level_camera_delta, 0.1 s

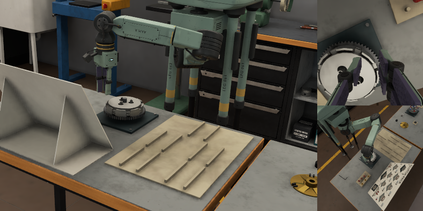R -167 545 1460, 0 100 0, -58 0 82, 28. Base. Camera 655, 2 38 92, 100 -5 0

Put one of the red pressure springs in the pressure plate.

R437500508499490501500 B500500500
